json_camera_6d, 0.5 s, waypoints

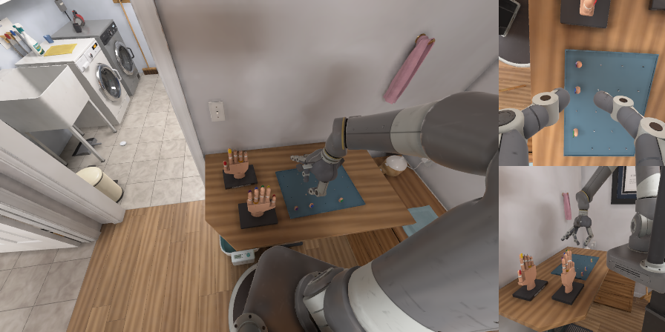R 234 71 714, -10 57 82, -19 -82 55, 28, tips 0 -27 176, 30 125 157, 0 25 178, -30 125 157. Base. Head 20 54. Camera 879, 0 -59 -81
{"arm": {"position": [0.234, 0.071, 0.714], "rotation": [-0.977, 0.100, -0.189, -0.189, -0.816, 0.546], "gripper": 0.028, "thumb": [0.000, -0.027, 0.176], "index": [0.030, 0.125, 0.157], "middle": [0.000, 0.025, 0.178], "ring": [-0.030, 0.125, 0.157]}, "base": [0.000, 0.000, 0.000], "head": [0.350, 0.942]}

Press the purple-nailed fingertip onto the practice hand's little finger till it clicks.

{"arm": {"position": [0.234, 0.182, 0.868], "rotation": [-0.977, 0.105, -0.185, -0.190, -0.819, 0.541], "gripper": 0.028, "thumb": [0.000, -0.027, 0.176], "index": [0.030, 0.125, 0.157], "middle": [0.000, 0.025, 0.178], "ring": [-0.030, 0.124, 0.157]}, "base": [0.000, 0.000, -0.001], "head": [0.349, 0.942]}
